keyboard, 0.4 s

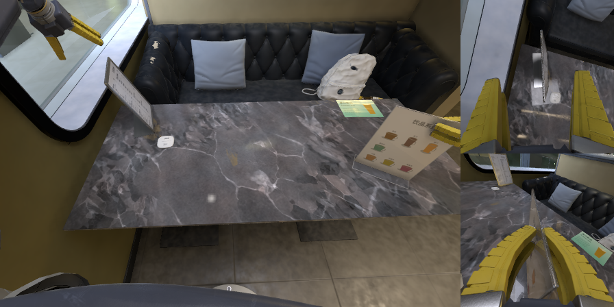R 663 464 491, -76 25 60, 61 -4 79, 4. L -528 331 754, 2 88 48, 91 -21 35, 110. Camera 729, 0 77 63, 100 0 0

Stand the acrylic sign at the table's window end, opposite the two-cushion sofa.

R> r10 w1 x3
